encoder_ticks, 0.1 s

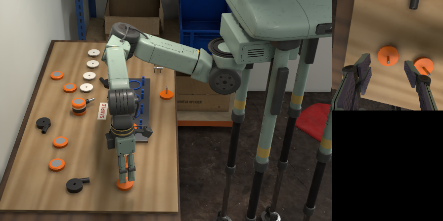R joints 18 108 -84 104 -71 91 -100, 611 288 885, 0 0 -100, 12 -99 0, 59. Torso joints 575. Base. Camera 718 1360 1932, -17 -77 -61, -98 19 2
2250,3279,1096,3231,1241,3087,916,59,575,0,0,2048

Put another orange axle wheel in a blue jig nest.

2252,3264,1079,3246,1223,3071,922,59,575,0,0,2048
